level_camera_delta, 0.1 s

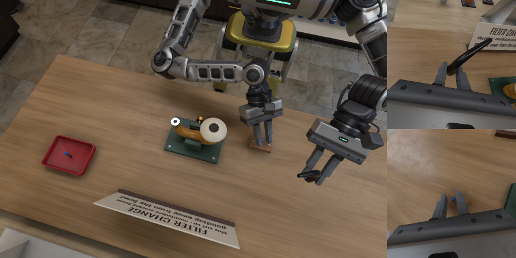R 215 640 254, 23 74 -64, -94 0 -33, 22. L 277 521 120, -36 68 -64, -87 0 49, 22. Camera 679, 1 91 41, 100 -1 0

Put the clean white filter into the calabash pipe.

R498499499500500500497 L500500500500500500479
